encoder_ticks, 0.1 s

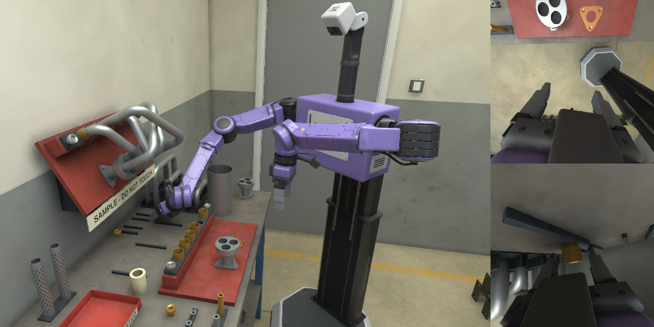R joints 76 32 62 59 -103 -92 -25, 606 -437 830, 15 -75 -65, 98 20 0, 58. L joints 109 35 75 117 -48 -96 48, 404 71 1051, 0 0 -100, -87 -50 0, 81. Torso joints 820. Base. Camera 1061 717 1523, -57 -74 -36, -79 61 2
2914,2414,2751,2718,877,999,1761,58,3288,2449,2905,3381,1497,956,2592,81,820,0,0,2048

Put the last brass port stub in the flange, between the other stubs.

2908,2419,2764,2720,868,997,1758,58,3289,2449,2906,3380,1499,955,2592,81,820,0,0,2048
